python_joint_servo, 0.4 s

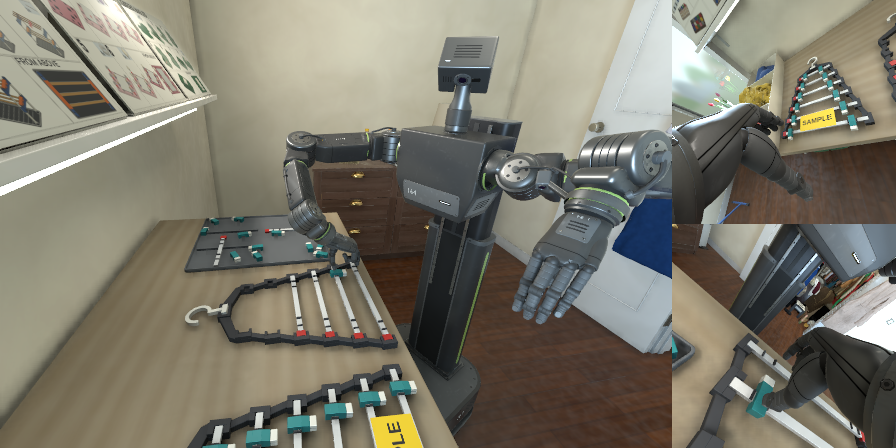R joints 91 30 -113 96 135 -73 -105, 376 -68 48, -11 5 -99, -89 43 12, 37, tips 12 5 105, 12 73 105, 5 37 62, -9 34 55, -18 33 50. L joints 27 103 -12 119 91 -64 28, 437 400 270, 0 0 -100, -100 0 0, 81, tips 13 10 103, 18 -89 104, 3 -90 105, -11 -90 102, -24 -88 86. Torso joints 691. Base. Camera 874 490 523, -57 -70 -42, -78 62 4
right.servo_j([1.585, 0.529, -1.970, 1.675, 2.352, -1.276, -1.831])
right.gripper.move(0.037)
right.move_thumb(0.012, 0.005, 0.105)
right.move_index(0.012, 0.073, 0.105)
right.move_middle(0.005, 0.037, 0.062)
right.move_ring(-0.009, 0.034, 0.055)
right.move_little(-0.018, 0.033, 0.050)
left.servo_j([0.478, 1.798, -0.218, 2.073, 1.589, -1.124, 0.492])
left.gripper.move(0.081)
left.move_thumb(0.013, 0.010, 0.103)
left.move_index(0.018, -0.089, 0.104)
left.move_middle(0.003, -0.090, 0.105)
left.move_ring(-0.011, -0.090, 0.102)
left.move_little(-0.024, -0.088, 0.086)
torso.move(0.691)
base.move(0.000, 0.000, 0.000)

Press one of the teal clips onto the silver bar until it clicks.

right.servo_j([1.546, 0.520, -1.969, 1.656, 2.347, -1.266, -1.848])
right.move_middle(0.005, 0.037, 0.061)
right.move_little(-0.017, 0.033, 0.050)
left.servo_j([0.469, 1.792, -0.207, 2.070, 1.585, -1.129, 0.493])
